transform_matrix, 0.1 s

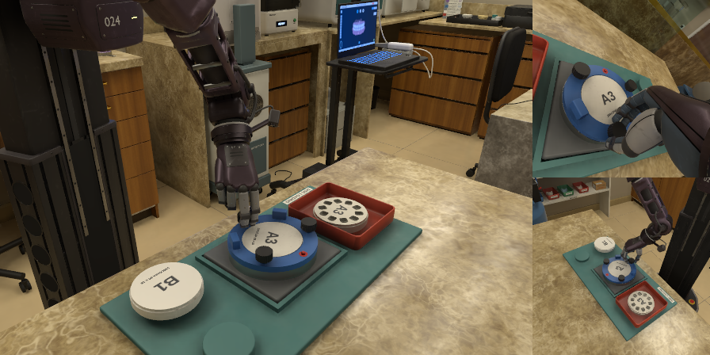R 444 -152 64, -1 1 -100, 56 -83 -1, 20, tips 12 21 105, 20 53 105, 5 54 105, -8 36 47, -18 35 42. Base. Camera 699 -678 427, -34 82 -45, 92 39 0
matrix: 0.829 0.559 -0.010 0.444 0.559 -0.829 0.011 -0.152 -0.002 -0.015 -1.000 0.064; gripper: 0.020; thumb: 0.012 0.021 0.105; index: 0.020 0.053 0.105; middle: 0.005 0.054 0.105; ring: -0.008 0.036 0.047; little: -0.018 0.035 0.042
base: 0.000 0.000 0.000

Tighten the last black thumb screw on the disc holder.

matrix: 0.477 0.879 -0.015 0.445 0.879 -0.477 0.006 -0.151 -0.002 -0.016 -1.000 0.063; gripper: 0.031; thumb: 0.012 0.015 0.104; index: 0.020 0.062 0.105; middle: 0.005 0.062 0.105; ring: -0.009 0.035 0.047; little: -0.018 0.034 0.043
